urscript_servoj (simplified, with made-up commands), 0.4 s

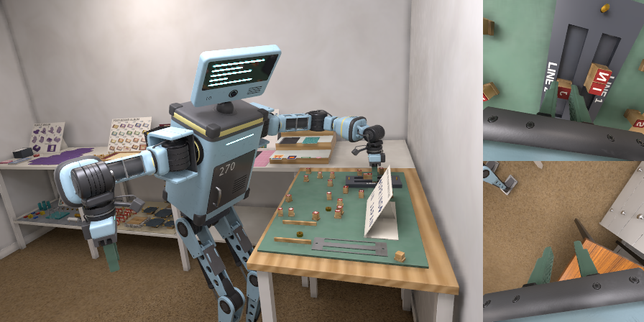R joints 107 103 -71 92 -88 104 -70, 293 -664 212, 0 1 -100, 86 -51 0, 36. L joints 97 68 -82 83 -95 82 38, 508 494 48, 2 -1 -100, -38 92 -2, 19. Torso joints 445. Base. Camera 1008 -971 633, -64 72 -29, 76 63 -11
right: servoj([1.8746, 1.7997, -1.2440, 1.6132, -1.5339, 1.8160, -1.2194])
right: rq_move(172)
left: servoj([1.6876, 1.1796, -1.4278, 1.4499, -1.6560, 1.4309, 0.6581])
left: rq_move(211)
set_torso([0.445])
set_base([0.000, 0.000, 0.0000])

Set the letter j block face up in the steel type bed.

left: servoj([1.6875, 1.1780, -1.4300, 1.4497, -1.6618, 1.4324, 0.6608])
left: rq_move(184)
set_base([0.000, 0.000, -0.0002])
